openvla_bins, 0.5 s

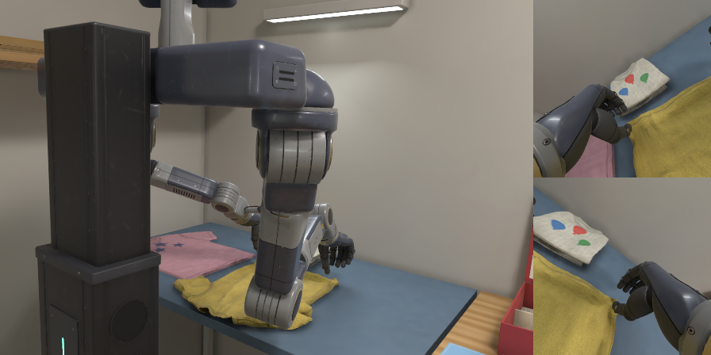R 178 244 1254, 5 92 38, 54 -34 77, 27, tips 15 26 124, 21 68 125, 4 68 125, -13 68 122, -27 70 109. L -8 212 1374, 14 94 31, -56 33 -76, 26, tips 15 -26 124, 21 -68 125, 4 -67 125, -13 -67 121, -28 -70 109. Base. Camera 484, 4 -99 -16

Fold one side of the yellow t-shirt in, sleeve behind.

127 108 123 122 108 125 71 128 128 128 128 128 128 128 128 128 128 128 128 128 128 128 126 112 127 125 153 138 71 128 128 128 128 128 128 128 128 128 128 128 128 128 128 128 128 128 128
